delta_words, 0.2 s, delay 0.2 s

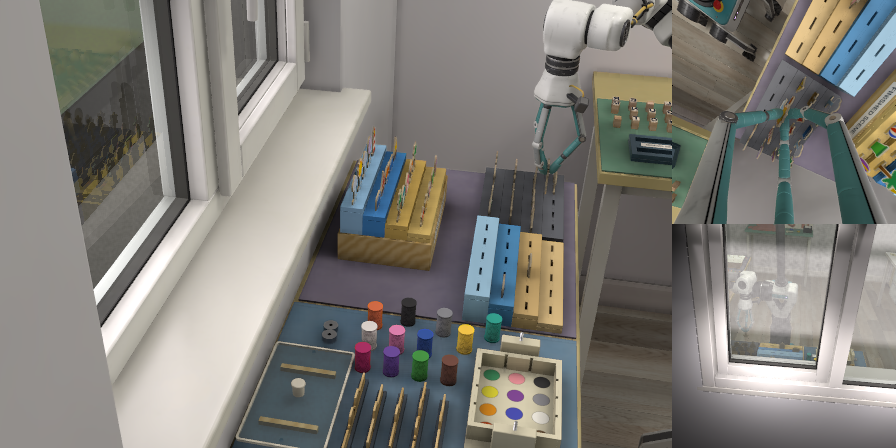R 410 824 1480, 1 100 0, -98 1 22, 0, tips 0 -8 199, 4 3 199, -4 3 199. Base. Camera 937, 0 54 84, 100 0 0

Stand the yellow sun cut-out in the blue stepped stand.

R left 61 up 10 near 92 tipaway 0 open 10t500513495i484490493m517489492 B500500500
